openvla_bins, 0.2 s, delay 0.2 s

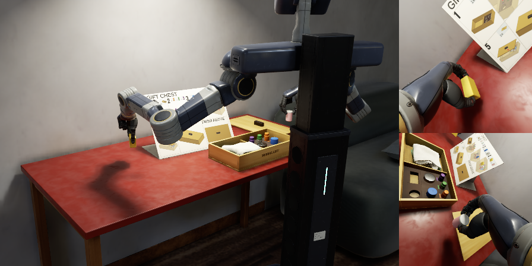R 445 -106 2057, -6 95 31, -100 -7 -1, 24, tips 16 25 124, 23 64 126, 7 64 126, -10 42 56, -22 42 51. L -285 16 1751, -3 93 36, 24 36 -90, 56, tips 16 -10 124, 24 -80 125, 6 -81 125, -11 -42 56, -22 -42 51. Base. Camera 1452, 0 -95 -31

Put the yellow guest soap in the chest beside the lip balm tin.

128 128 128 128 128 128 24 128 128 128 128 128 128 128 128 128 128 128 128 128 128 128 166 125 134 128 144 135 109 128 128 128 128 128 128 128 128 128 128 128 128 128 128 128 128 128 128
